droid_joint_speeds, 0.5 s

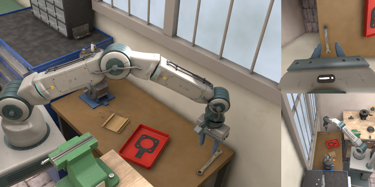R joints 31 60 -13 57 13 64 123, 603 -408 113, 1 0 -100, -24 97 0, 45. Torso joints 501. Base. Camera -38 -881 943, 45 65 -61, 83 -56 2

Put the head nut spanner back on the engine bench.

[0.01, -0.19, -0.02, 0.18, -0.01, 0.01, -0.06, 0.59, 0.000, 0.000, 0.000, 0.000]
